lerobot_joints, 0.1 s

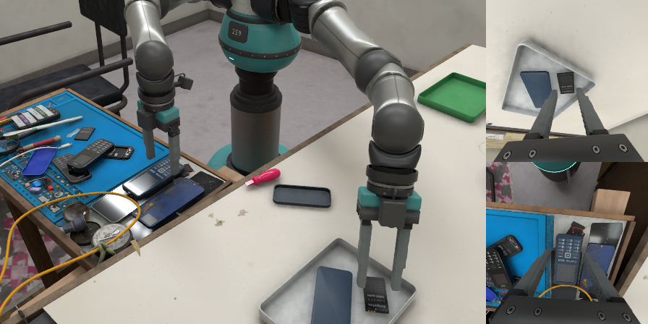R joints 97 -15 -105 43 -75 84 -123, 470 127 45, 4 -3 -100, 0 100 -3, 66. L joints 66 63 -39 46 58 -78 8, 473 621 69, 35 24 -91, -55 84 1, 38. Torso joints 26. Camera 912 733 606, -60 -52 -61, -65 76 0
{"right_j1.pos": 97.4, "right_j2.pos": -15.4, "right_j3.pos": -105.4, "right_j4.pos": 43.3, "right_j5.pos": -75.2, "right_j6.pos": 83.9, "right_j7.pos": -123.1, "right_grip.pos": 83, "left_j1.pos": 66.1, "left_j2.pos": 63.4, "left_j3.pos": -39.1, "left_j4.pos": 46.4, "left_j5.pos": 57.5, "left_j6.pos": -78.1, "left_j7.pos": 8.1, "left_grip.pos": 47, "t1.pos": 25.6}

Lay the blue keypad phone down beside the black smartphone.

{"right_j1.pos": 101.9, "right_j2.pos": -11.0, "right_j3.pos": -103.4, "right_j4.pos": 50.7, "right_j5.pos": -73.7, "right_j6.pos": 86.0, "right_j7.pos": -120.3, "right_grip.pos": 83, "left_j1.pos": 69.1, "left_j2.pos": 67.1, "left_j3.pos": -42.2, "left_j4.pos": 53.4, "left_j5.pos": 59.9, "left_j6.pos": -82.8, "left_j7.pos": 11.7, "left_grip.pos": 47, "t1.pos": 26.6}
